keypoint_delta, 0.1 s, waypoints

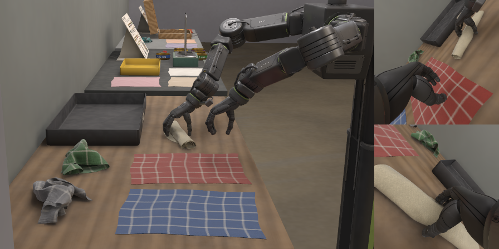R -24 554 1838, -5 100 -1, -97 -5 -23, 69, tips 12 -2 105, 18 80 106, 3 80 106, -11 80 102, -23 80 90. L 113 469 1586, 0 100 0, 97 0 -23, 30, tips 13 -18 105, 17 -61 105, 3 -60 105, -11 -61 102, -23 -62 91. Base. Camera 570, 0 27 96, 100 -1 0

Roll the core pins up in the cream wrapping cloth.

R500499502492500495508500499t500504500i500496500m500495500r500495500l500494502 L500499500496501500504501499t500500500i500500500m500500500r500500500l500501500 B500500500
